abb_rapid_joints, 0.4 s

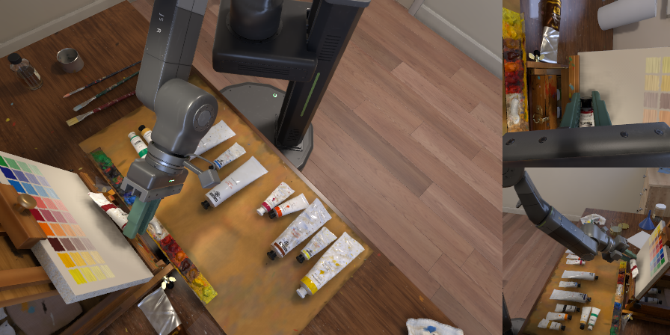R joints -72 45 93 -159 13 -101, 232 655 182, 34 75 -57, 32 47 82, 16. Torso joints 431. Camera 74 782 743, -5 -42 -90, -99 -7 9
MoveAbsJ [-71.7,44.6,92.5,-159.2,13.4,-101.0], vmax, fine, tool0;
g_MoveTo 16.5;
Set_torso [430.7];

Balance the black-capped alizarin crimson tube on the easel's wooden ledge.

MoveAbsJ [-71.0,46.1,90.8,-161.5,13.0,-99.2], vmax, fine, tool0;
g_MoveTo 11.0;
